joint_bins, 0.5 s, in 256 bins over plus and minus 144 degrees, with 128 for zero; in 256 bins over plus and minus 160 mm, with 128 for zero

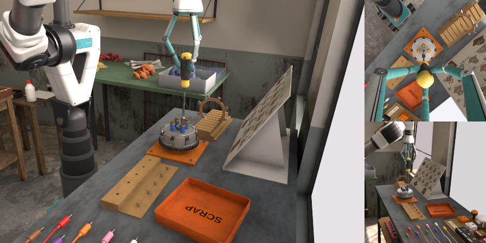R joints 134 27 -95 103 126 -93 57, 509 -25 299, 2 2 -100, 95 32 2, 26, tips 0 -20 199, 14 10 197, -18 11 199. Torso joints 291. Base. Camera 848 -803 482, -37 84 -40, 91 42 4

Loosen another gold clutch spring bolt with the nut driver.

120 128 137 127 125 121 76 16 128 128 128 128 128 128 128 128 128 128 128 128 128
